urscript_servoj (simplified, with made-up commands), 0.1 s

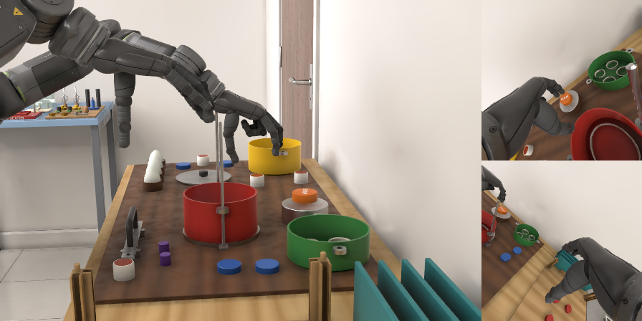R joints 134 70 -87 121 84 -76 45, 468 -261 301, 25 5 -97, 95 17 26, 96, tips 15 -12 123, 21 106 124, 4 106 125, -13 107 122, -28 104 102. L joints 126 31 -112 94 67 -59 69, 635 110 172, 19 1 -98, -98 7 -19, 68, tips 15 -6 124, 24 -89 126, 6 -89 125, -10 -40 66, -21 -39 60. Torso joints 186. Base. Camera 497 -1108 456, 9 97 -24, 100 -9 -2
right: servoj([2.3384, 1.2212, -1.5113, 2.1134, 1.4646, -1.3314, 0.7806])
right: rq_move(0)
right: set_thumb([0.015, -0.012, 0.123])
right: set_index([0.021, 0.106, 0.124])
right: set_middle([0.004, 0.106, 0.125])
right: set_ring([-0.013, 0.107, 0.122])
right: set_little([-0.028, 0.104, 0.102])
left: servoj([2.1936, 0.5366, -1.9494, 1.6436, 1.1719, -1.0235, 1.2070])
left: rq_move(74)
left: set_thumb([0.015, -0.006, 0.124])
left: set_index([0.024, -0.089, 0.126])
left: set_middle([0.006, -0.089, 0.125])
left: set_ring([-0.010, -0.040, 0.066])
left: set_little([-0.021, -0.039, 0.060])
set_torso([0.186])
set_base([0.000, 0.000, 0.0000])

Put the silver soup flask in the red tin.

right: servoj([2.3419, 1.2199, -1.5088, 2.1114, 1.4679, -1.3345, 0.7794])
left: servoj([2.1280, 0.4867, -1.8980, 1.3103, 1.4397, -0.9104, 0.7184])
left: set_middle([0.007, -0.089, 0.125])
set_torso([0.185])
